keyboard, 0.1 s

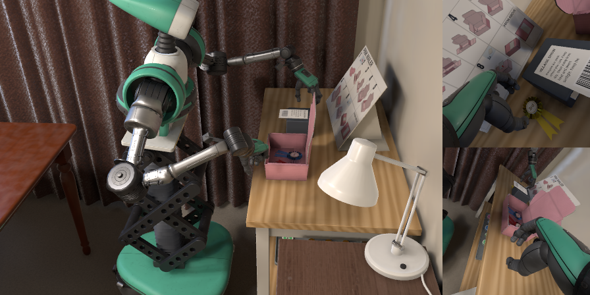R 52 858 1278, 8 98 15, 43 -18 88, 31, tips 15 24 124, 24 70 125, 6 70 125, -10 40 66, -22 39 59. L 312 919 1843, 0 100 1, -79 -1 61, 57, tips 15 -11 124, 24 -83 126, 6 -83 125, -10 -40 66, -22 -39 59. Base. Camera 1798, -3 52 85, 100 5 0

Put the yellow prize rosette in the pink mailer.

L> f8
